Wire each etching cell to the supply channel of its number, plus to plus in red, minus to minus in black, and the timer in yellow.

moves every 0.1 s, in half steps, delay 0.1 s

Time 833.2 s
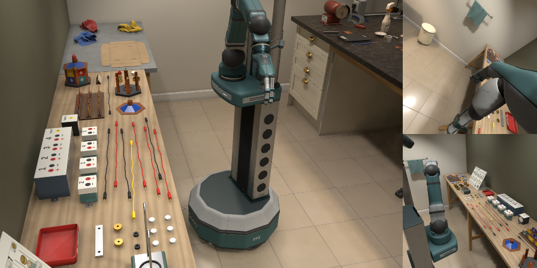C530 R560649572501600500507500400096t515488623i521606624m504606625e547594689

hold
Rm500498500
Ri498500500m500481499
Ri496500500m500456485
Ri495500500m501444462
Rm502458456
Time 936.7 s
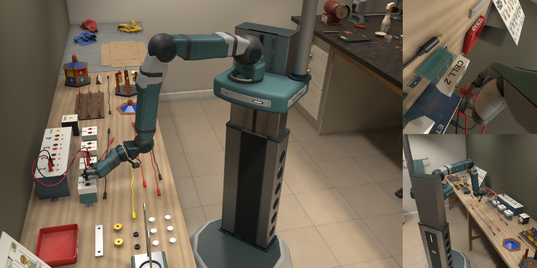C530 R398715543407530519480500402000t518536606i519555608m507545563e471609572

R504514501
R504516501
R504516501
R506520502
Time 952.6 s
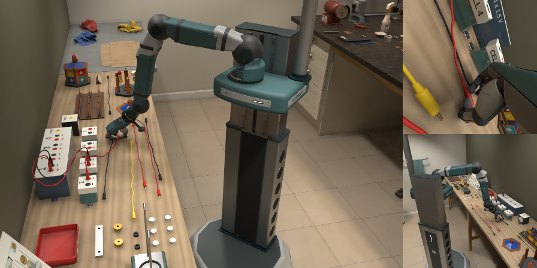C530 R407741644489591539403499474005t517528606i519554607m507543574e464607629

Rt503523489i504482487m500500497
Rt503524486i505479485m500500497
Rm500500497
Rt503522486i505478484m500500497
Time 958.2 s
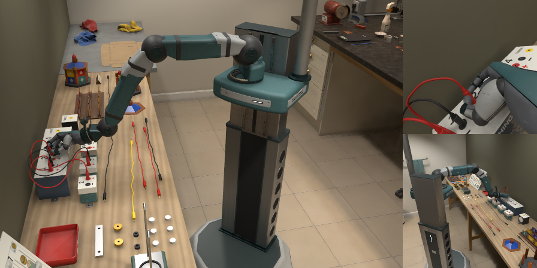C530 R361708563440534427425508565001t517534607i519554609m507545563e463617593

R500508500506498499500
R502506501511496498500
R508502503520494497500
R512500504525492497500
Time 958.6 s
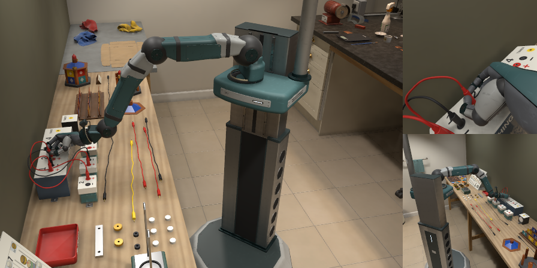C530 R361709563442539428424505564001t518534607i519554609m507545563e463617593

R509502502518494496500t502514492i504484489
R504502501t501517490i504482487
Rt502519488i505480485
Rt502522486i505478482
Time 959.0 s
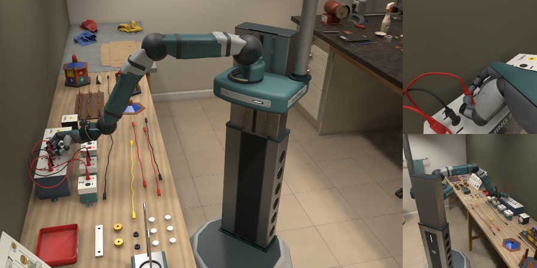C530 R362709564445547431422500562001t518533607i519554610m507545563e463615593

Rt503524484i506476480
Rt503525483i506475479
Rt503525482
R506502499i506475478
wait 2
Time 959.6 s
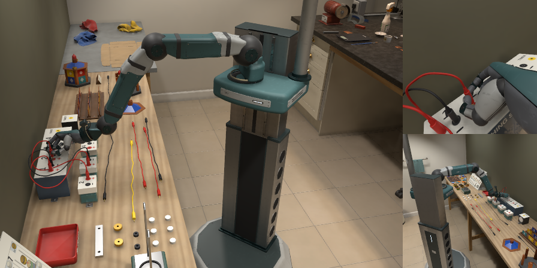C530 R362709564445546431421500562001t518534607i519554610m507545563e463615593

R503506500
R503510500
R506514499
R506516499
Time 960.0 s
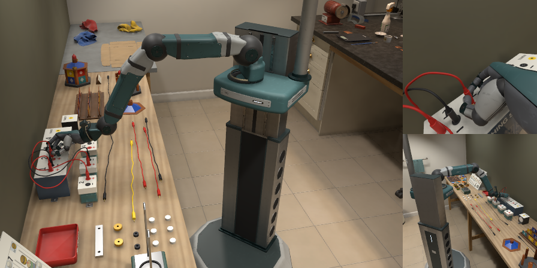C530 R362710564445546431421499562001t518534607i519554610m507545563e463615593

R506520499
R506520499
R510522500
R510530500
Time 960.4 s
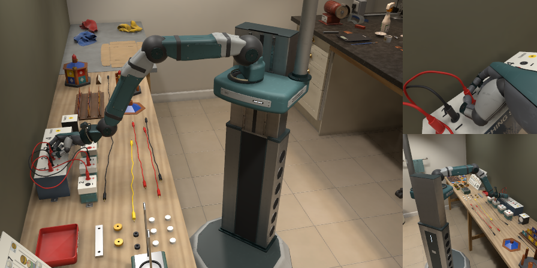C530 R362711563445546430421499562000t519534607i519554610m507545563e463617593

R508532499
R508530496
R510528497
R513524500t501523485
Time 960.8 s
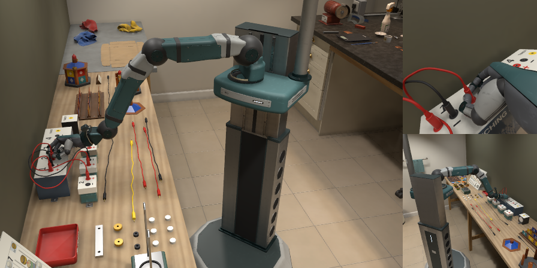C530 R362713563445546430421499562000t520535606i519555610m507545563e463619593

R513526502
R511528506
R509528504
R506528505t500520488i505477482
R505518504t500509496i502489494
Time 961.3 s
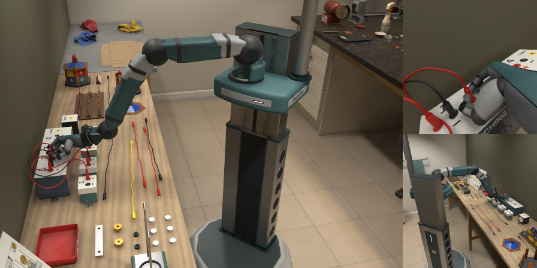C530 R362714563445546430421498562000t521535606i519555610m507545563e463620593

R503504502t500499500i500500501
R503498502t500497500i500502500
R502494501t500495501i500504500
R508484509t498491500i499511498m500499504
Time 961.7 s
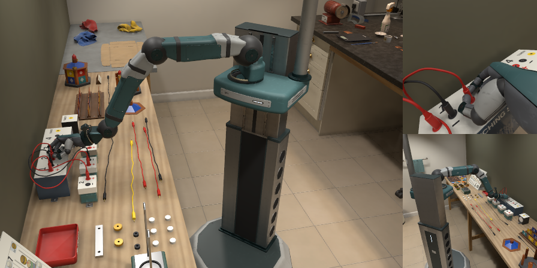C530 R363713564445547431421500562004t521532606i519557611m507545563e463618593

R519474522500502500500t497492500i499510497m500498507
R528464529501504498500t497499500i499506498m500498507
R534458528504502498500t499503500i500500499m499500506
R540444523509500494500m499500505
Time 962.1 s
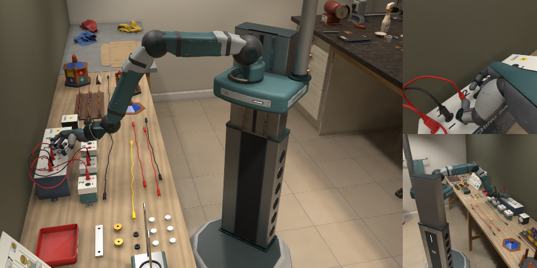C530 R367707569444548432423500563014t518526607i517566608m507543570e463607595

R547432518513498490500t500502500
R551424516515496486500m500500502
R550426513515494486500
R535450507510496490500
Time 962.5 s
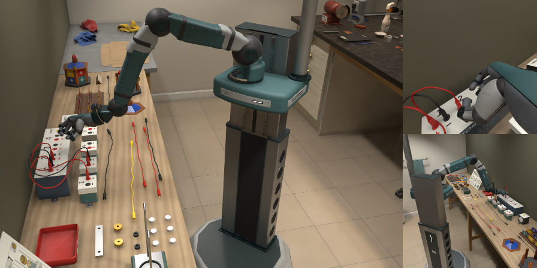C530 R377694573449558436421500562010t518529607i518565608m506543573e470586598

R514478501
R502498497
hold
Rm500500501
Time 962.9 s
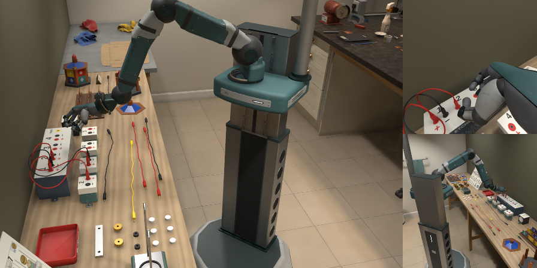C530 R380689574452561437421500561010t518529607i518565608m506543574e472582598

hold
hold
R498500499
hold
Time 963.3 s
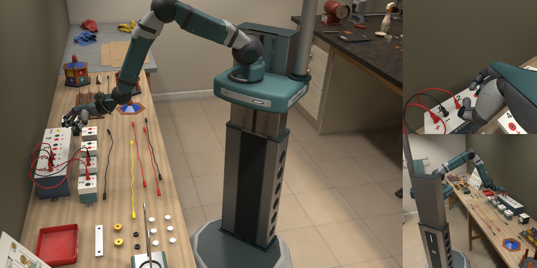C530 R380689574452561437420500561010t518529607i518565608m506543574e472583598

hold
hold
Rt500499502i499503504m500500502
Rt500490512i498513514m499501516
Rt500476518i499528517m498519539
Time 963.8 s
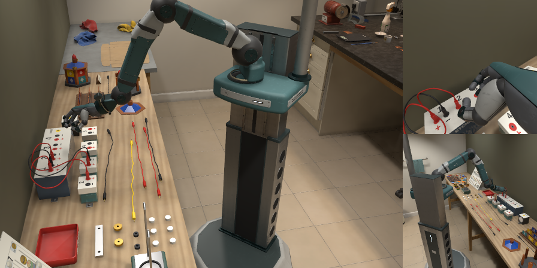C530 R380689574452561437420500561014t518527610i517569614m506543579e472583598

Rt499465514i503534511m498552547
Rt498469505i504526502m499556534
Rt498481499i504511499m500542512
Rt498492498i503504499m500522500
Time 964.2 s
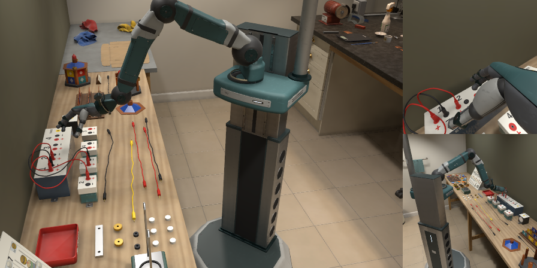C530 R380689574452561437420500561095t516491624i520604625m504597626e472583598

hold
hold
R508498529504504495500i500501500
R517498570506508489500
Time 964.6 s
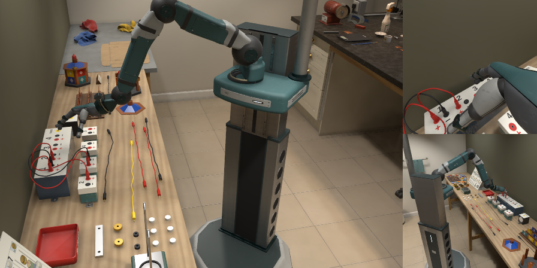C530 R381689576452562438421501561096t515488623i522606624m504606625e472582599

R522498597506514485500
R523498605506514482500
R523500603507514480500
R523500603506514482500
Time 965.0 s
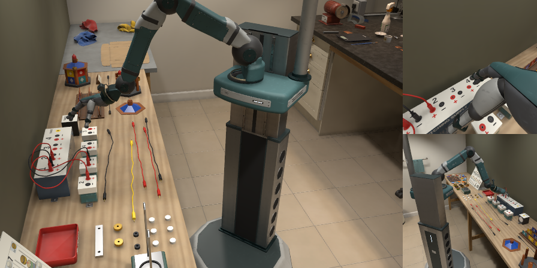C530 R386689597455571446428507569096t515488623i521605624m504606625e475576608

R523498605506514482500
R523498608505516481500
R523498605502516481500
R523500605502516481500
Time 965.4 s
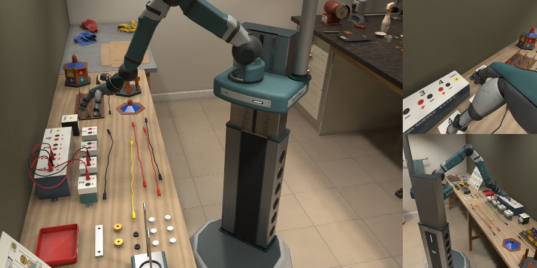C530 R391689619459578452437514577096t515488623i521605624m504606625e478571618

R522498607502514481500
R523498608502514481500
R523500608500514483500
R522500607499514482500
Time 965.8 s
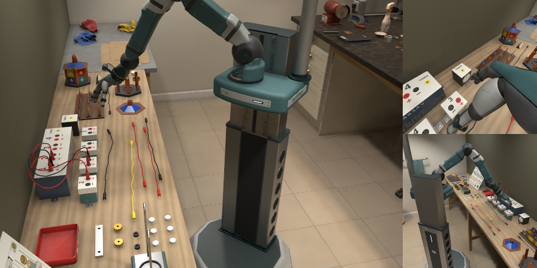C530 R395689641465583457448521583096t515488623i521605624m504606625e482570627

R519504607499514482500
R516508608497514480500
R513516608497514480500
R508520609496512482500
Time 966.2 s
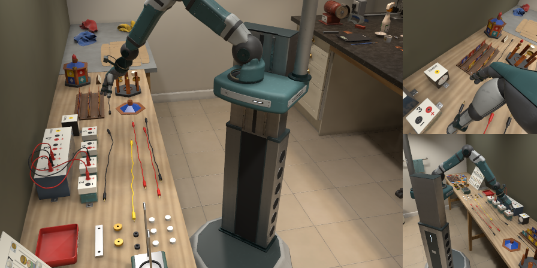C530 R399691663473587459461529587096t515488623i521605624m504606625e482573637

R502528607496510482500
R494536604495510481500
R488542602493508482500
R485546599495506484500
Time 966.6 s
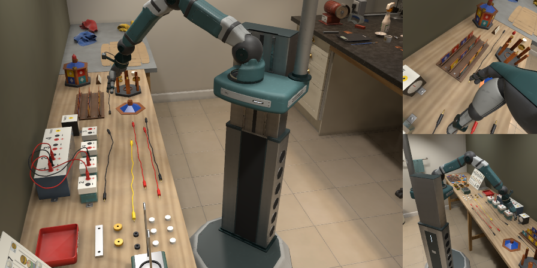C530 R398698684482588456471538588096t515488623i521605624m504606625e479587648

R485550592494506485500
R483554582494506488500
R481562561496504492500
R483568535
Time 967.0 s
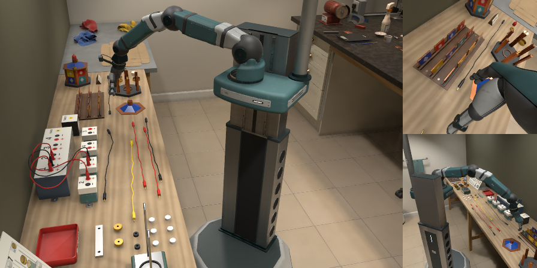C530 R395710701489587452479545587096t515488623i521605624m504606625e476612657

R488550516
R494520505
hold
R500498500
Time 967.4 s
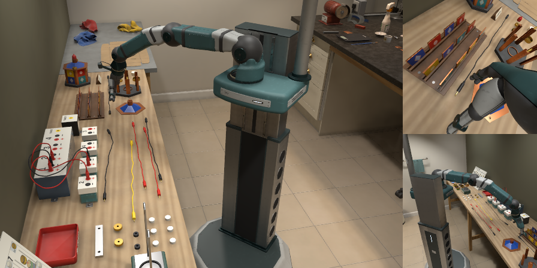C530 R393717703489587453479544587096t515488623i521605624m504606625e475622658

R500500500
R495514486
R489534469497502500500
R488544466497504500500
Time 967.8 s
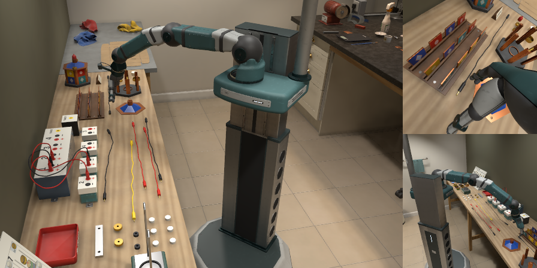C530 R392720700488587452479545587096t515488623i521605624m504606625e475624656

R491540478
R496530489
R498522496
R500518497
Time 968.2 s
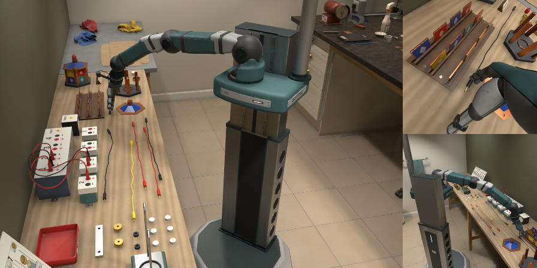C530 R391727696488587452480545587096t515488623i521605624m504606625e474630655

R500516493
R506510479
R510506460
R511502448497500500500
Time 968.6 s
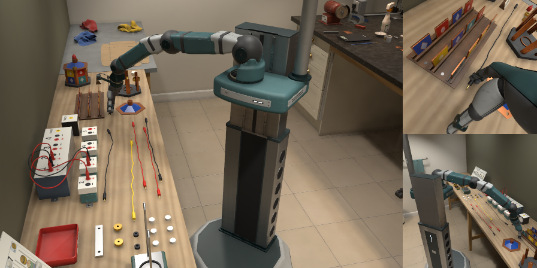C530 R392729693487587452479545587096t515488623i523606624m503607625e473626654

R513500447i498500500m501500500
R511500448m502500500
R511500448
R511502448497500500500i497499500
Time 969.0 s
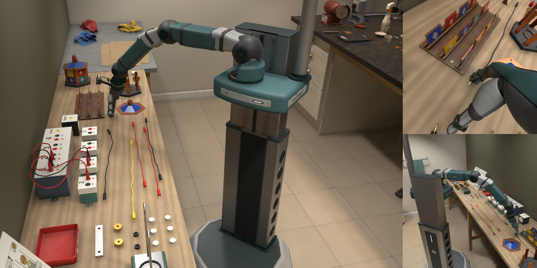C530 R394729682487586451479546586096t515488623i523607624m503606625e471616650

R510500447
R509498449
R509496452i497497501
R505478466498498499500i497497501m502500500
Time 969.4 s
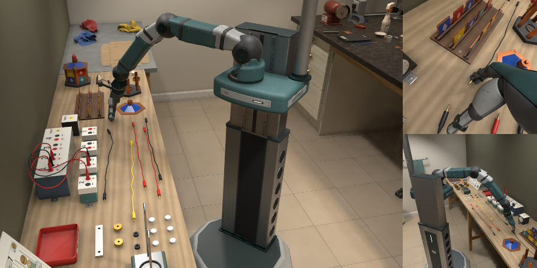C530 R397729672486585450479547586096t515488623i522607624m503606625e470609647

R502456484
R499442494i500499500
R498442499i501501500m499500500
R498458499i502502500
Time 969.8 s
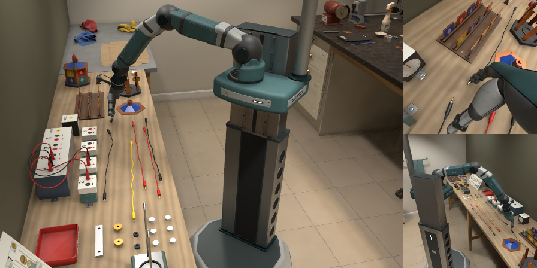C530 R397718670487585450478547585096t515488623i520605624m505606625e472600645

hold
R500498500
hold
hold
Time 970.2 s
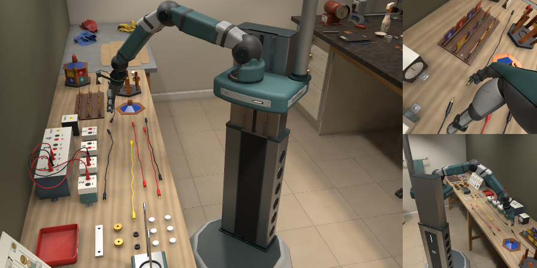C530 R397716670487585449478547585096t515488623i521604625m504606625e472598645

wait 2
Ri499502499m500490500
Ri497502499m500466493
Ri495502499m501445471
Ri495502499m502451457
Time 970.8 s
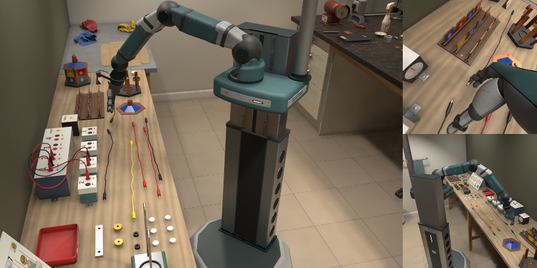C530 R397716670487585449478547585085t515488623i518604625m504571617e472598645

Ri497502499m502472461
hold
hold
Rm500500495
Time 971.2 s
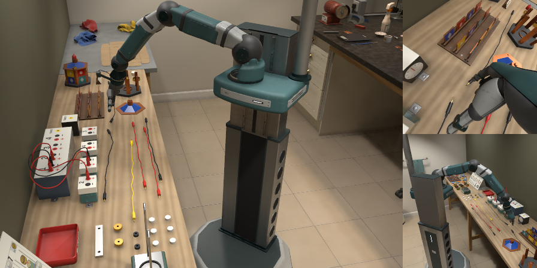C530 R397716670487585449478547585072t515488623i515606624m506543578e472598645

R500502503502496501500t500508502i500493502m500500496
R500510510508484503500t500512502i500489502
R500518517514472505500t500512501i500489501
R497520520517466508500t500510499i500488496
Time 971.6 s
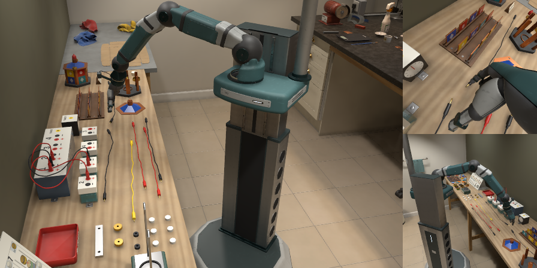C530 R397718672490587453468542585056t515498625i515595626m506543575e472599646

R499520522518466506500t500509493i500490491
R499520522518466506500t500511487i501487482
R499520522519468505500t501511484i501489486
R498520519519468505500t501511487i501490491
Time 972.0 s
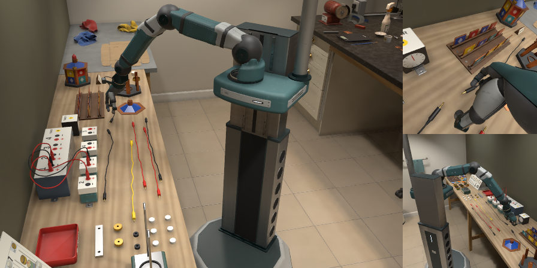C530 R397723677497593463446530579034t516512613i516578610m506543575e472603647

R497520520521468506500t501513493i501490498
R499520522522468504500i501489499
R500520520522468504500t501510499i500495500
R498518519522468504500t501507500i500495500
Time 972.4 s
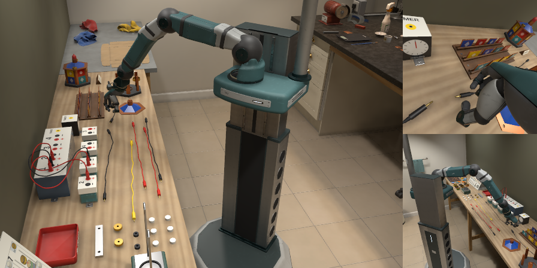C530 R396727682502597478427516567015t517525607i517567607m506543574e472607649

R498520519523470503500t500499499i501497499m500500499
R500520520523470503500t499495500i500499500m500501500
R500520520524470501500t500499500i500499500
R498520519524470501500t501503500
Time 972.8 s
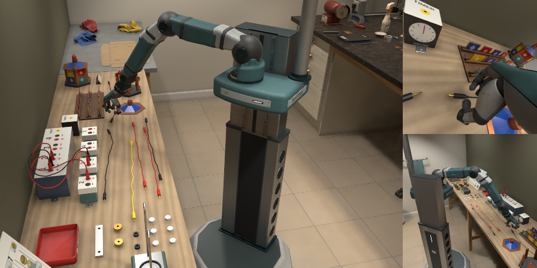C530 R396731687503600495414505551015t517524606i518565607m506544574e472611650

R498516516522474501500t501504500
R500508510514486501500t500505498i501494498m500500499
R500502503504496501500t499500500i500499500m500499500
R500500500t500504499i501496499m500500499
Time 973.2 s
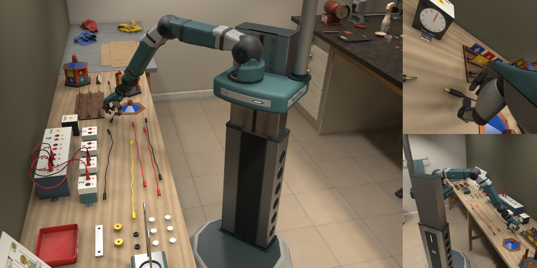C530 R396733689503600506408500540009t517529606i518562607m506543574e472613651

Rt500500501i499503501m500500501
R500504497500500500500
R496518492500498500500
R493532490i500501500
R494534491500498500500
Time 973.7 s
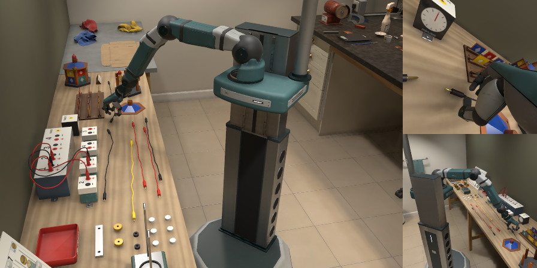C530 R395736688503600506408500540010t517530606i518565608m506544574e471616650

R496528495
R500522497
R500516500
R501510498
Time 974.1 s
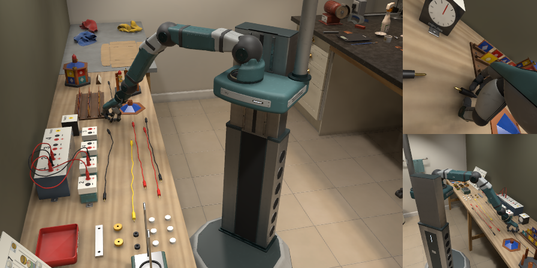C530 R395742687503600506408500539010t517530606i518565607m506544574e471621650

R501506498
Rt500505500i500496501
hold
hold
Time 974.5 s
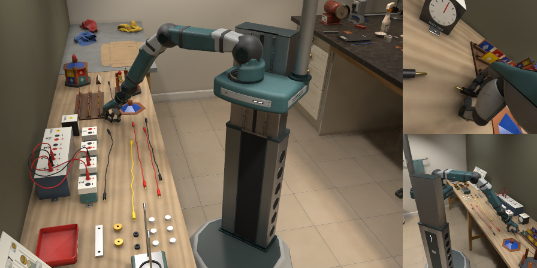C530 R394742687502600506408499539005t517533606i518562607m506544574e471621650

Ri500496501
Ri500496501
Ri500498500
Rt501503497i501495497m500500499
